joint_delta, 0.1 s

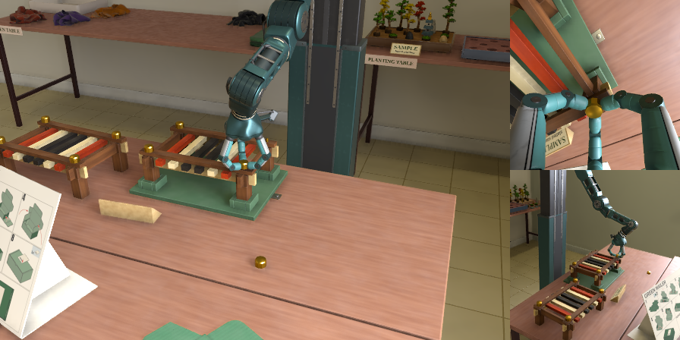R joints 3 31 45 -21 -110 -32, 470 -56 865, 1 -1 -100, 88 48 0, 21, tips 0 -21 135, 15 9 135, -16 9 135. Torso joints 834. Base. Camera 1519 385 1466, -82 -32 -47, -36 93 0

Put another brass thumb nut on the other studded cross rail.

R539534436650476732485t500503498i496495497m505493496 B500500500
